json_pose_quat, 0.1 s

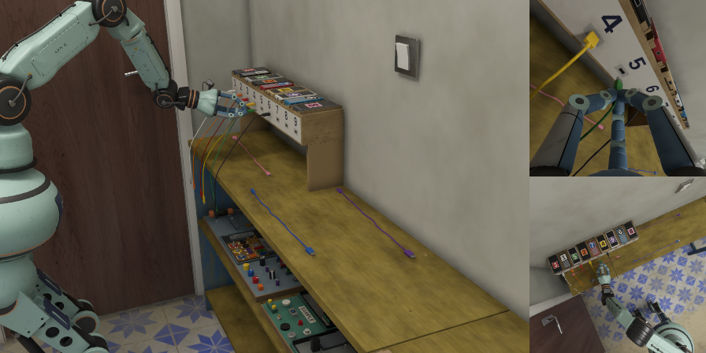R 682 153 940, 91 -27 -31, -12 -89 45, 0, tips 0 -9 146, 5 2 146, -7 5 147. Base. Camera -29 -1588 1460, 38 85 -37, 90 -43 -5
{"arm": {"position": [0.682, 0.153, 0.940], "rotation": [0.224, 0.805, 0.080, 0.544], "gripper": 0.000, "thumb": [0.000, -0.009, 0.146], "index": [0.005, 0.002, 0.146], "middle": [-0.007, 0.005, 0.147]}, "base": [0.000, 0.000, 0.000]}

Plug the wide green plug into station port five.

{"arm": {"position": [0.685, 0.153, 0.940], "rotation": [0.223, 0.804, 0.080, 0.544], "thumb": [0.000, 0.001, 0.141], "index": [-0.005, -0.003, 0.139], "middle": [0.005, -0.003, 0.139]}}
